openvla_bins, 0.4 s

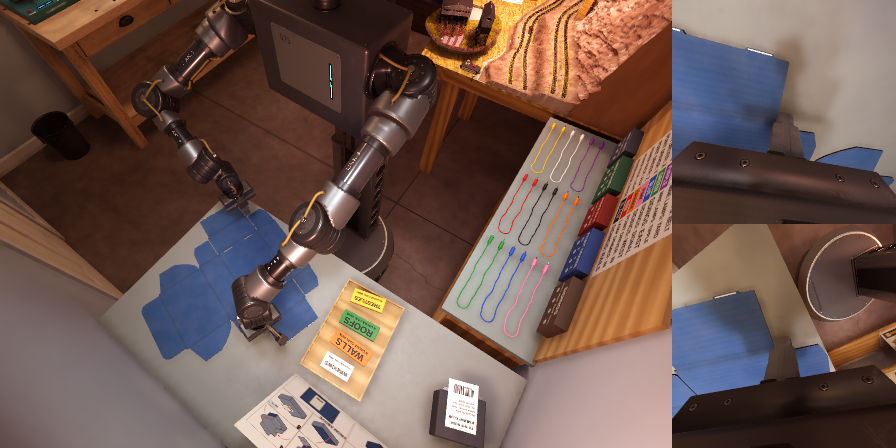R -329 -47 1264, 10 51 86, 78 -57 24, 0. L -219 323 1056, -8 48 87, -79 51 -35, 0. Base. Camera 1088, -3 -48 -88

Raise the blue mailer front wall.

111 117 135 127 113 102 0 158 101 140 126 112 103 1 128 128 128
